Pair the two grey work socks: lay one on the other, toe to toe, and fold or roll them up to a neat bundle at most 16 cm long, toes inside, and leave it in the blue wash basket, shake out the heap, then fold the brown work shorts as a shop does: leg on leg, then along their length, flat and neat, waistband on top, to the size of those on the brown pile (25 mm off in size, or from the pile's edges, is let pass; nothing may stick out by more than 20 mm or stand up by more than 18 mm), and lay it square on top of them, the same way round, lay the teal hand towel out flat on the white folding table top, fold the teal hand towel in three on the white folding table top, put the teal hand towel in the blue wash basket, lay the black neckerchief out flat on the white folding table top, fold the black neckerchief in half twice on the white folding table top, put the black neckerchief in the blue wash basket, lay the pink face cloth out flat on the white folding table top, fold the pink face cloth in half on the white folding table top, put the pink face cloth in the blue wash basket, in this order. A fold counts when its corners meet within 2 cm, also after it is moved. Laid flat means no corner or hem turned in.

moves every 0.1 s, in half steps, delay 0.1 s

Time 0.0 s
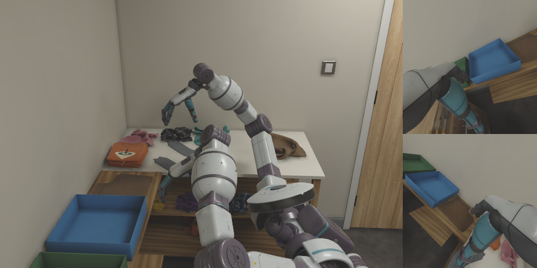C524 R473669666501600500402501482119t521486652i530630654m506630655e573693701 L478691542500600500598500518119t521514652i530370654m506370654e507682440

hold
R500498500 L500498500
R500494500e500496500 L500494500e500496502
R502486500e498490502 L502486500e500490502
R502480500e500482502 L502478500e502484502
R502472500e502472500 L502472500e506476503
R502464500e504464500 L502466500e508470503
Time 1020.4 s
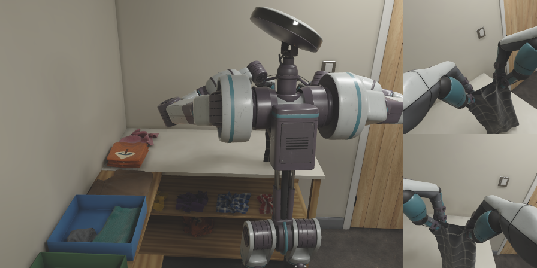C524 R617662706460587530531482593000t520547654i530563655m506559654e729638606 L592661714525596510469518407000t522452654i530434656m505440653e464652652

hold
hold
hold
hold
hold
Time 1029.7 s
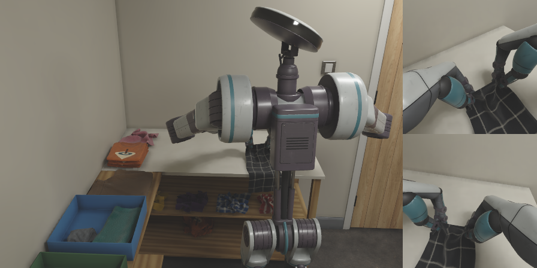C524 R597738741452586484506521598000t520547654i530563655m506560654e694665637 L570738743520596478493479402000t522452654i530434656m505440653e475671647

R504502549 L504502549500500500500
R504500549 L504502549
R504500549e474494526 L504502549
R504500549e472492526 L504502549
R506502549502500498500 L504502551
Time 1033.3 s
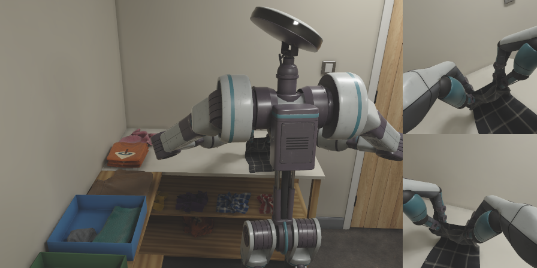C524 R596724731455582535506464593000t520547654i530563655m506560654e705681610 L569724732523591534494536407000t522452654i530434656m505440652e456685626

R497512464514496499500e507520463 L495510461514496499500
R497512462516496499500e504528454 L494512457516496499500
R498516460516496499500 L494514457518496500500
R498518460516494499500 L496516455518494500500e494534453
R497518462518494502500 L496516457516494499500
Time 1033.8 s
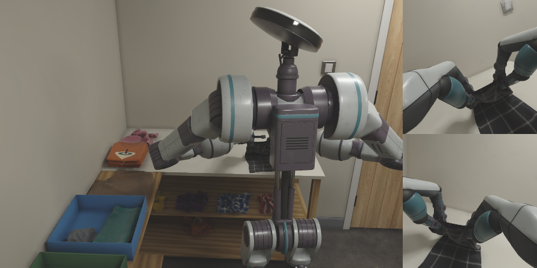C524 R595727722455577544502452588000t520547654i530563655m506560654e706688599 L568727722522586547497548412000t522452654i530434656m505440652e454693615

R499516464518494502500 L496516457516496499500
R497520462516496499500 L496520457516496499500
R499518464516496499500 L496520457518494500500
R497520464516494501500 L496522459516494501500
R499522466516494501500 L496524457516494501500e504526458
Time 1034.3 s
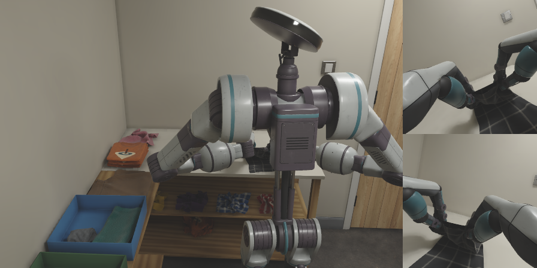C524 R594731712452570552498439580000t520547654i530563655m506560654e702699582 L567731712520578560501561420000t522452654i530434656m505440652e454701602

R499524466516494501500e461552422 L498522460516494501500
R499524466516494501500e451556415 L498524460516494501500
R499522470514496501500 L495522463514494501500
R500520474512496501500 L497520468512494499500
R502516482510498501500 L498514478510496499500
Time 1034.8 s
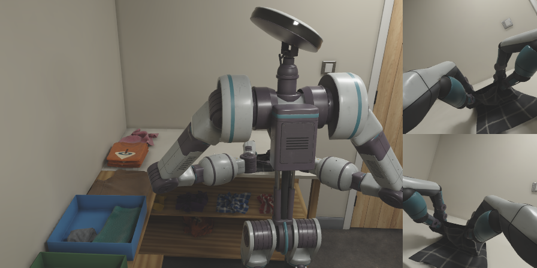C524 R593736704449563559495430571000t520547654i530563655m506560654e690712562 L567736702516570570504570429000t522452654i530434656m505441652e455707592

R503516486506498501500 L497514486506498501500
L497508494
hold
hold
hold
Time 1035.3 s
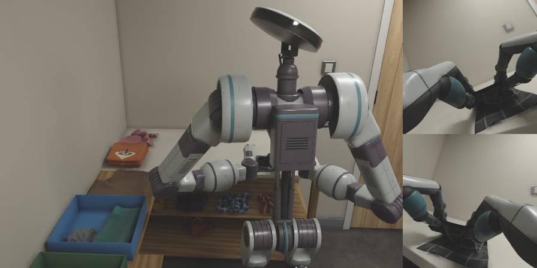C524 R593738702448560560494427568000t520547654i530563655m506560654e683717556 L567738699516567573505573432000t522452654i530434656m505441652e456708590

hold
R502490504 L498494504
R501482508496502500500 L497486510496500500500
R503472514492502499500 L499476516492500501500
R506466519490502499500 L500470522488502501500
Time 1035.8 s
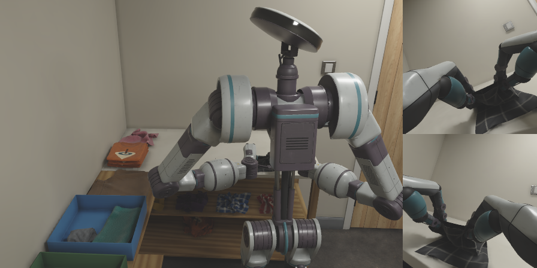C524 R593735703448562559495429570000t520547654i530563655m506560654e691712562 L566736701515569571505571430000t522452654i530434656m505441652e456708592

R506462525488502501500e582424590 L500464528486502499500e491476535
R506458527484502499500e574420595 L499460532484502499500e490472541
R505460531484504499500e560424592 L499460534484504501500e492472543
R505466531482504498500e547432582 L501466534484504501500e494474544
R507472533484502499500e535440575 L501472536484502499500e496474544
